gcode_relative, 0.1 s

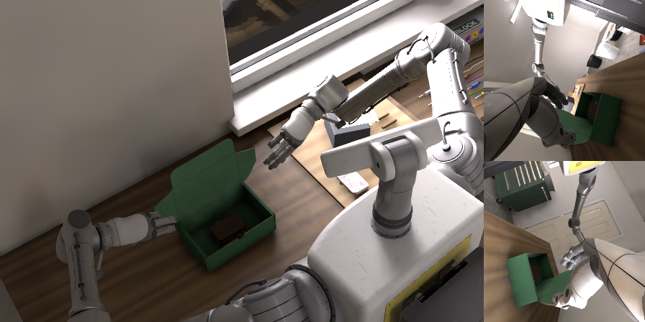R 601 -171 957, 33 61 -72, -50 76 42, 59, tips 12 13 134, 26 88 136, 7 88 135, -11 44 71. L 617 200 958, 27 -64 -72, 57 71 -41, 55, tips 13 -15 134, 25 -87 136, 7 -86 135, -11 -44 71. Base. Camera -392 584 2383, 55 -36 -75, -62 -78 -8

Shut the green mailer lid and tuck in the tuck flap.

T1 G91 G1 X15.2 Y4.6 Z1.0 A-0.2 B-0.4 C2.0 S55.1
T1 M100 (thumb) 0.2 -3.7 1.0
T1 M100 (middle) 0.0 0.1 1.0
T1 M100 (ring) 0.0 0.0 2.0
T2 G91 G1 X15.3 Y-5.9 Z0.2 A-0.2 B-0.4 C-2.1 S55.0
